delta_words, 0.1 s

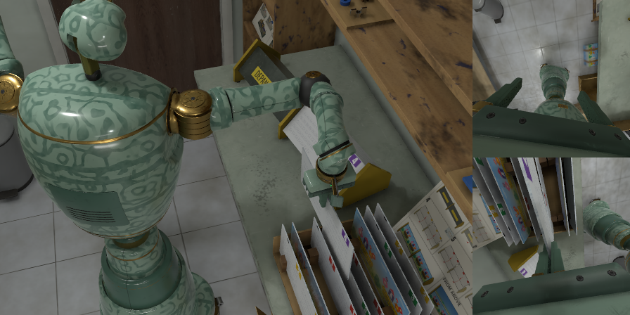R 197 1054 798, 2 100 9, -96 4 -27, 2. L -429 963 1364, 0 100 0, 99 0 -16, 110. Base. Camera 1357, -1 74 67, 100 2 0

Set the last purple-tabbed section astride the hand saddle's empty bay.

R left 1 away 57 tipaway 1 ccw 1 tipright 1 close 2 L right 0 tipaway 0
